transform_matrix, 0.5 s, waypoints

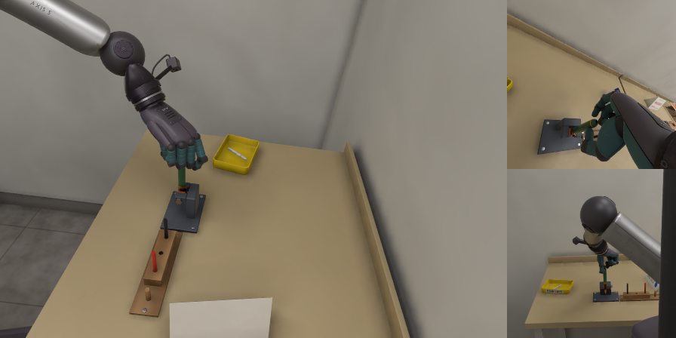R 587 123 138, 3 -3 -100, 74 -68 4, 13, tips 17 27 107, 18 67 108, 6 43 74, -10 40 66, -21 39 59. Camera 566 -447 582, 23 76 -61, 97 -20 12
matrix: 0.678 0.735 0.026 0.587 0.735 -0.677 -0.033 0.123 -0.007 0.041 -0.999 0.138; gripper: 0.013; thumb: 0.017 0.027 0.107; index: 0.018 0.067 0.108; middle: 0.006 0.043 0.074; ring: -0.010 0.040 0.066; little: -0.021 0.039 0.059

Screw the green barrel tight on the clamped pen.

matrix: -0.033 0.998 0.050 0.588 0.999 0.033 -0.002 0.124 -0.004 0.050 -0.999 0.138; thumb: 0.017 0.027 0.106; ring: -0.010 0.040 0.065; little: -0.021 0.039 0.060
